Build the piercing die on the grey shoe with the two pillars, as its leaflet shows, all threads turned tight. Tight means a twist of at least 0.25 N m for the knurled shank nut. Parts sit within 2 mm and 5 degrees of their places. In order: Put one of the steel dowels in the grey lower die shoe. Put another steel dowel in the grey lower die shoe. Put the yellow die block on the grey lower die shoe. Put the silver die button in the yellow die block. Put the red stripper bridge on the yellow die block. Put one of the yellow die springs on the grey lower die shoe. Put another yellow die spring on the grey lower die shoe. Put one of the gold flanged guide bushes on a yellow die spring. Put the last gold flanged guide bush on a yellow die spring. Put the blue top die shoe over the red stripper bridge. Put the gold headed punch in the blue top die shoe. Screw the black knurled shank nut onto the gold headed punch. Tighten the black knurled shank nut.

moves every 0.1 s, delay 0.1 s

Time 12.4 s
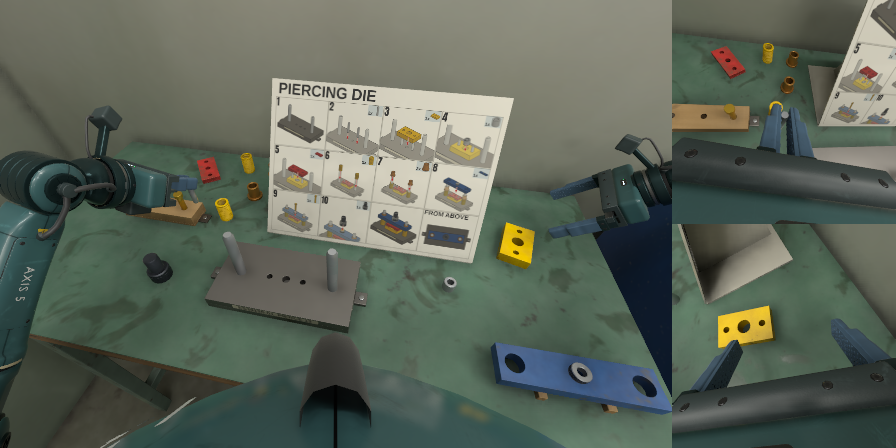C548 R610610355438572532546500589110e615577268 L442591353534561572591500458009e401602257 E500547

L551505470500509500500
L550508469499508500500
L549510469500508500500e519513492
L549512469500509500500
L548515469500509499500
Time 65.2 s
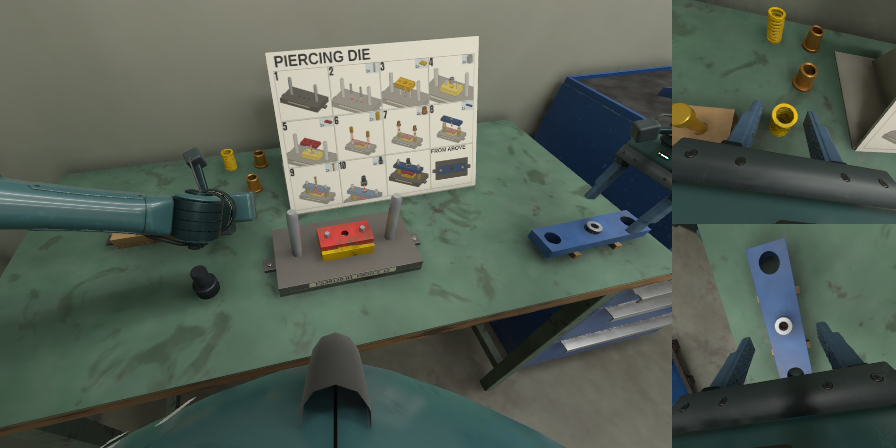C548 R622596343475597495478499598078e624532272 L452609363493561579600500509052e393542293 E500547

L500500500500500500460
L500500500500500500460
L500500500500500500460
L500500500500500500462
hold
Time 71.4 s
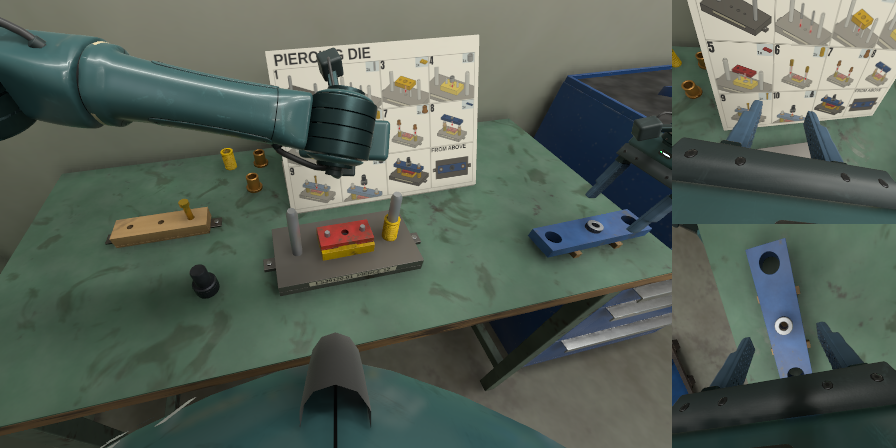C548 R622596342475597495478499598078e624532272 L502574359509561579599500489052e423525308 E500547

L451508522500503500500
L450511521500503500500
L450511521500503500500e461507481
L451512521500502500500e464507480
L452512522500502500500e470507481
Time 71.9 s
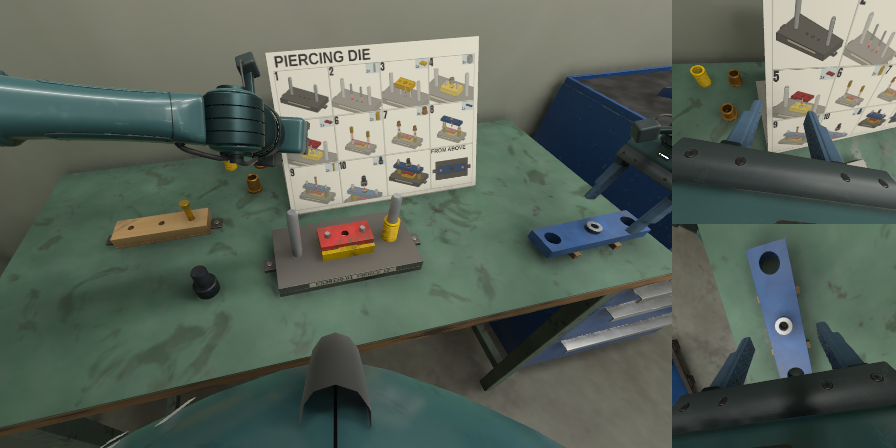C548 R622597343475597495478499598078e624532272 L476579371513561579599500484052e401529299 E500547

L453514522500502500500e474508482
L453514523501503500500e478506483
L453515523e481508485
L454515524500502500500e486506488
L456517526500503500500
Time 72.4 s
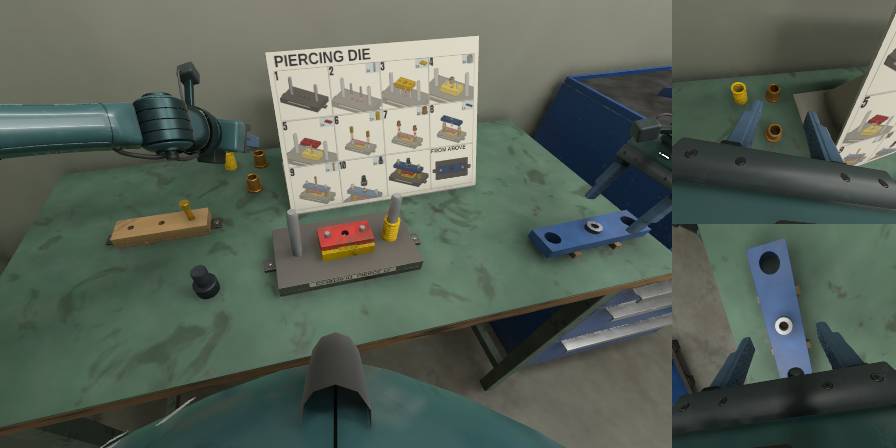C548 R622596343475597495478499598078e624532272 L451587384516560578598500480052e390532291 E500547

L462517528500503500500
L468517528500503500500
L481514524
L491511519501502501500
L498506511
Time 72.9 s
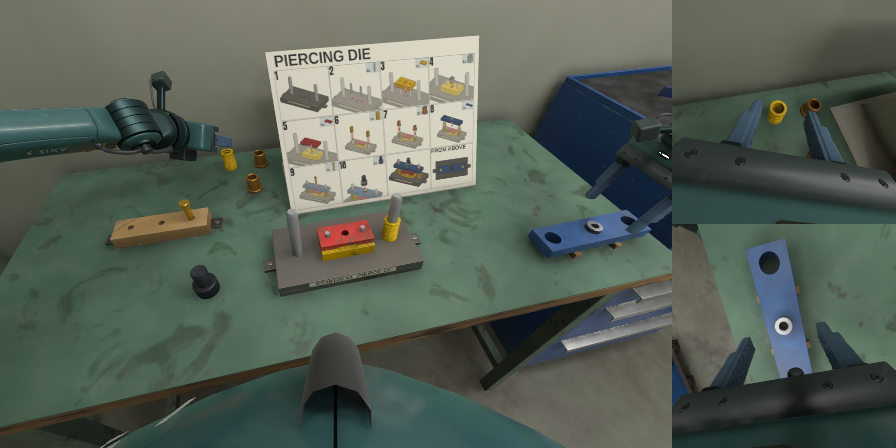C548 R622596343475597495478499598078e624532272 L438595397520560577597500475052e392535293 E500547

hold
L500500500
hold
L500502501
L501510505
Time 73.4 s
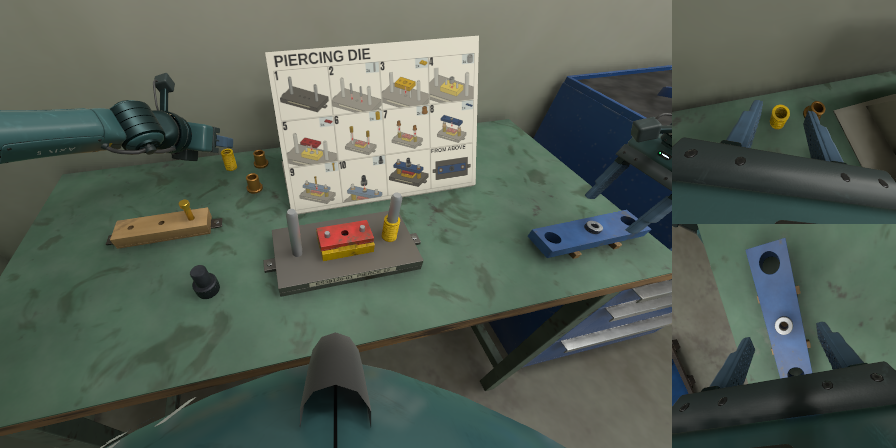C548 R622596343475597495478499598078e624532272 L438596398520560577597500475052e393535294 E500547

L503519510e512507510
L504524512e515512513
L504524512e515512512
L502522508e511513507
L501517506500500499500e509510506
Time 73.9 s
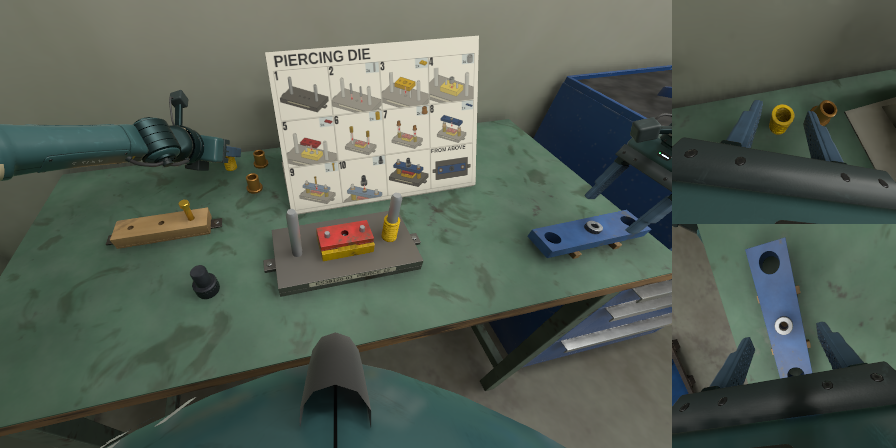C548 R622596343475597495478499598078e624532272 L440607403520560577597500474052e400541299 E500547

L500510503e504507502
L500503501500500500500
L500500500
hold
L500500500500500500460
L500500500500500500460
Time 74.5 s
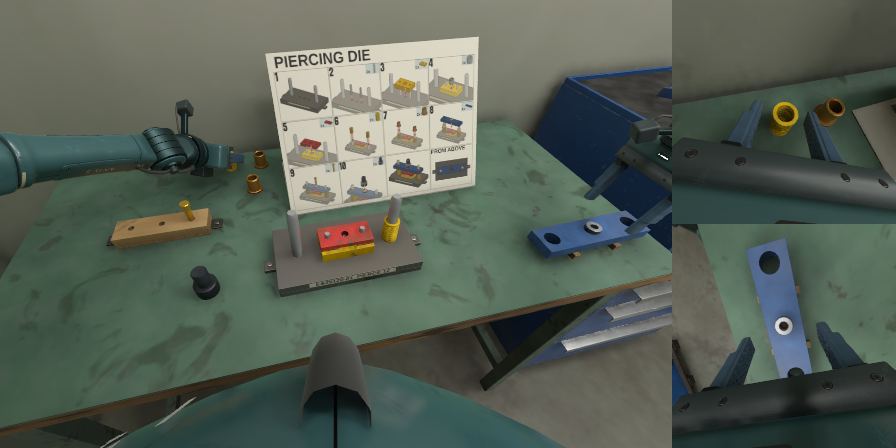C548 R622597343475597495478499598078e624533272 L440610404521560577597500475052e401543299 E500547

L500500500500500500460
L500500500500500500460
hold
hold
L501498499
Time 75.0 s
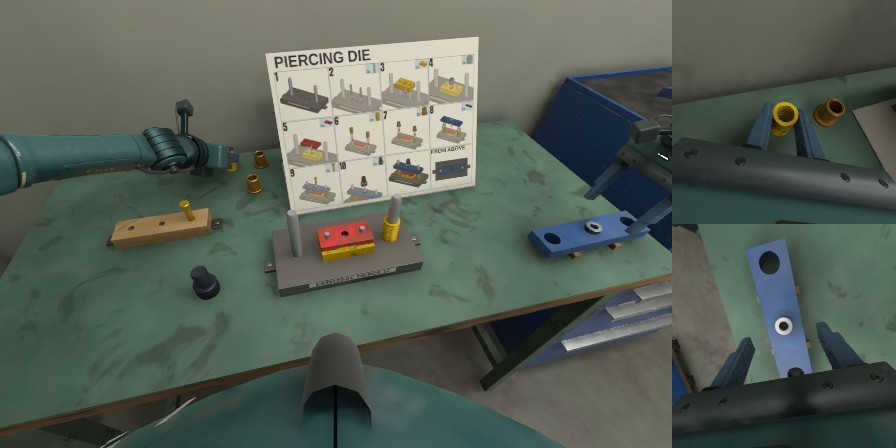C548 R622597343475597495478499598078e624533272 L440610404521560577597500475027e401543299 E500547

L503490495500502500500
L507481489500505500500
L515476478500508500500
L523475468500509500500
L527475460500510500500e479485482
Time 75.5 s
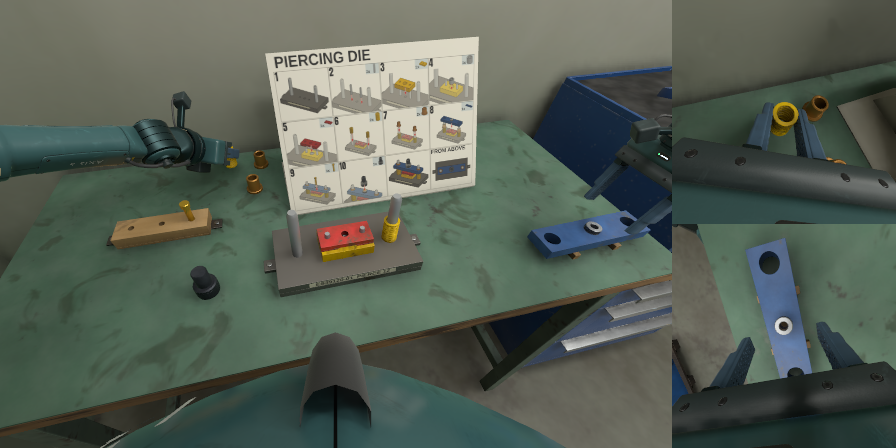C548 R622597343475597495478499598078e624532272 L443603399525560576595500468027e397539297 E500547

L530476456500511500500e480486481
L531477454500511500500e482487481
L531478454500510500500e485489483
L531479454499510500500e488490485
L532479454499510499500e489491486
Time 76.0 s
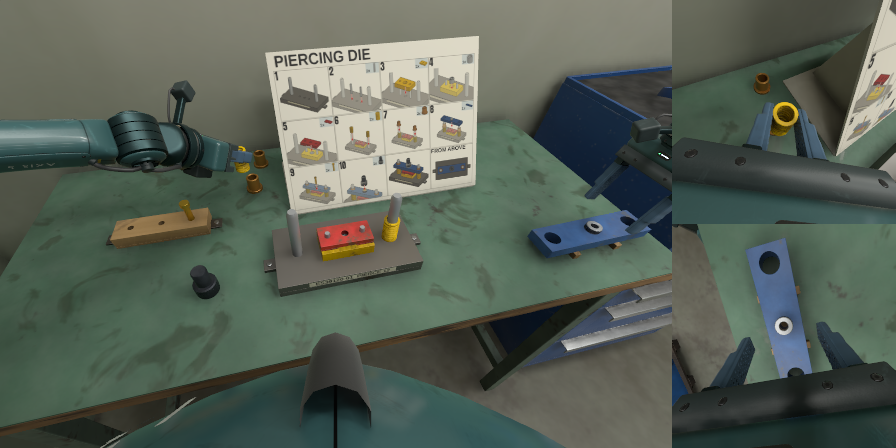C548 R622596343475597495478499598078e624532272 L459590374539560570587500451027e385531285 E500547

L532480454500510499500e493491489
L532480453500510500500
L531481453500510500500
L531481453500510500500
L530483456500510500500e499491497
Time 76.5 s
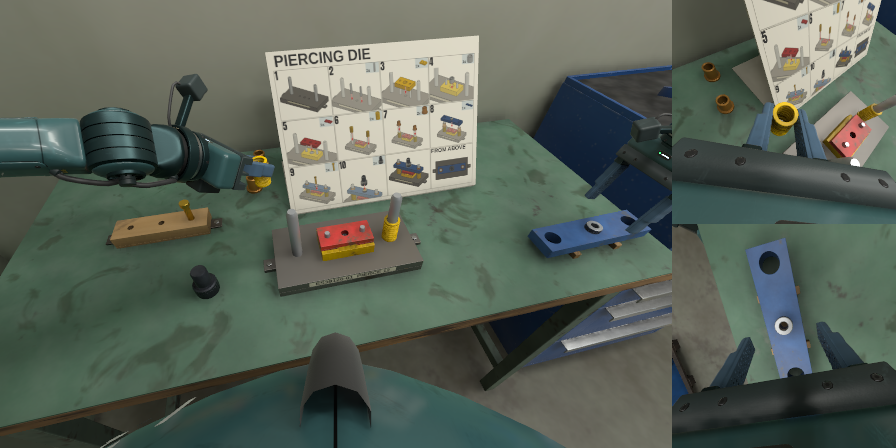C548 R622596343475597495478499598078e624532272 L473580352550560562578500437027e382527281 E500547

L529486459500510500500e502489500
L523493468500508500500
L515499477499506500500
L508501488499504500500
L503501496500502500500
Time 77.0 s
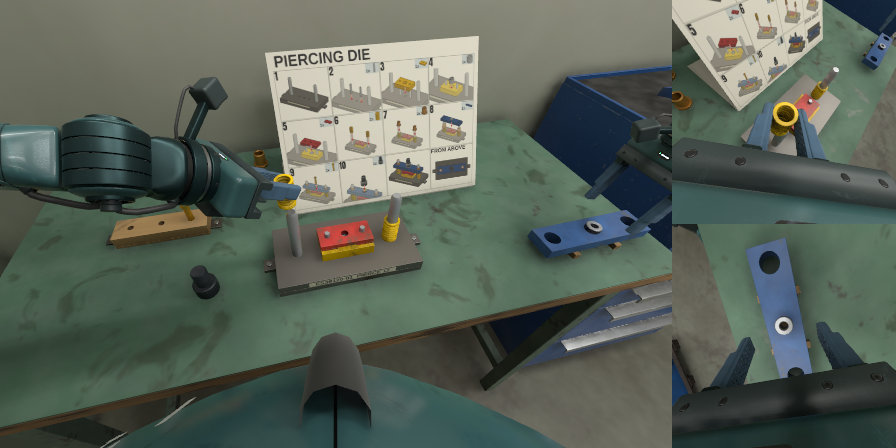C548 R622596343475597495478499598078e624532272 L486574332559560553567500426027e383524281 E500547

L500500500
hold
hold
L500504501
L501509501
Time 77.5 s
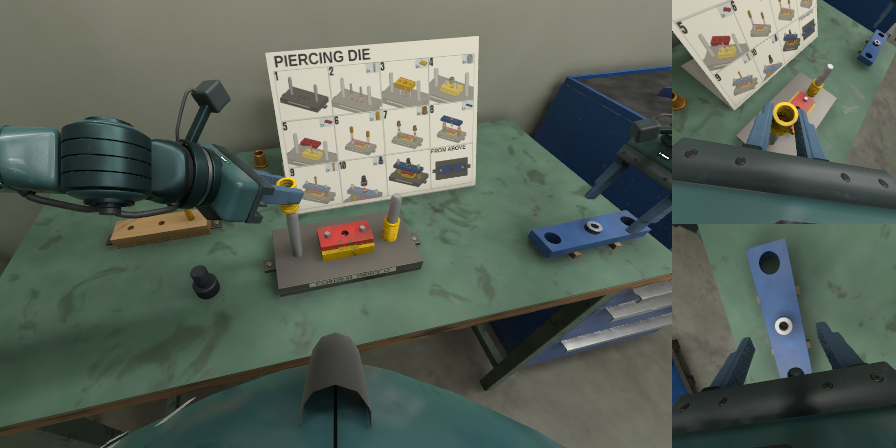C548 R622596343475597495478499598078e624532272 L486575332560560553566500425027e383525281 E500547

L501511500
L500511500
L500515500
L500520500
L500527500e502517505
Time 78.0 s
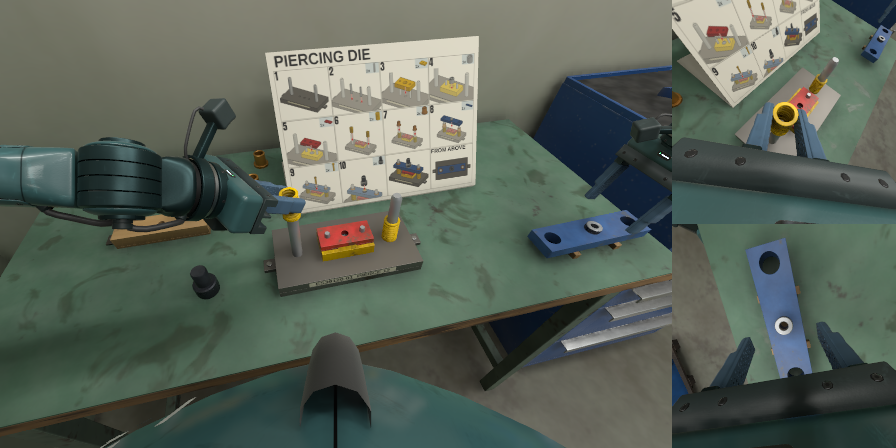C548 R622596343475597495478499598078e624532272 L486581332560560553566500425027e383531283 E500547

L499532500e502518505
L499534500
L500531500
L500526500
L499519500e500522498
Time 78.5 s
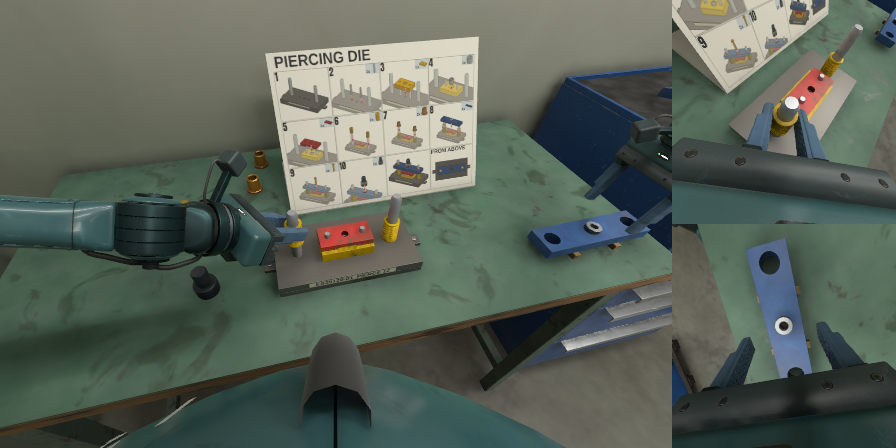C548 R622597343475597495478499598078e624532272 L486596332560560553566500425027e384540285 E500547

L499513500e499518497
L499510500e498513497
Le500506499
hold
L500501500
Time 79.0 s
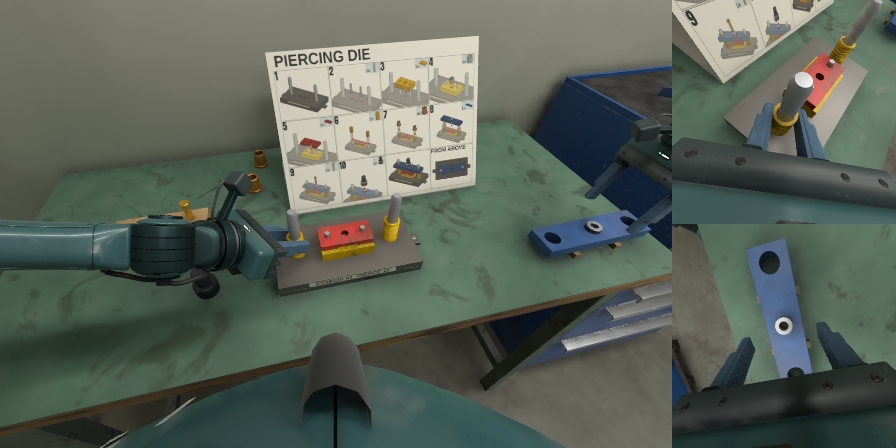C548 R622597343475597495478499598078e624532272 L486603332560560553566500425027e384547284 E500547

hold
L500501500500500500515
hold
L500497500
L501485501500497500500
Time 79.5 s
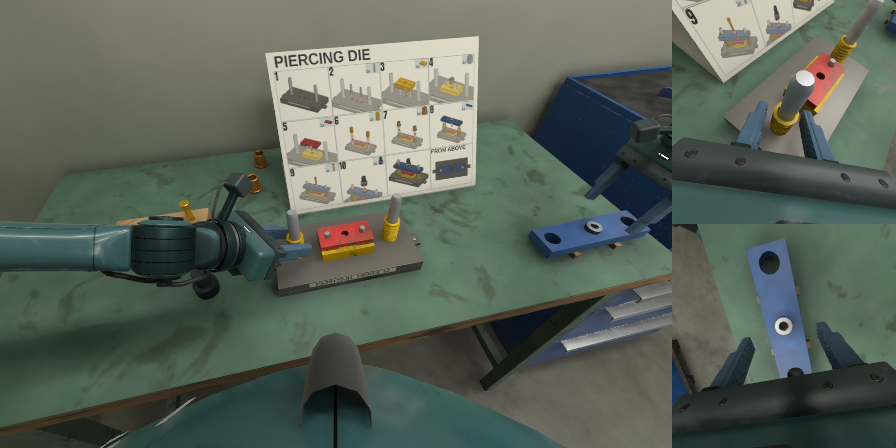C548 R622597343475597495478499598078e624532272 L486603332560560553566500425042e384547284 E500547

L502473503500493500511
L504461507500489500500
L505456511500486500500e512480515
L501462516500485500500
L494475521500486500500
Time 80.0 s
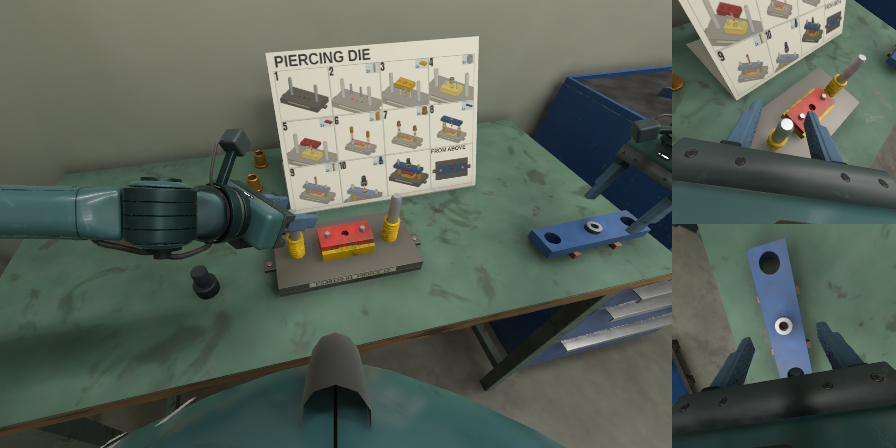C548 R622596343475597495478499598078e623532272 L487584336548560564580500440053e387539289 E500547

L481491529500486500500
L470502534500486500500
L462511537500485500500e494505494
L458517538500485500500e494505493
L458521539500485500500
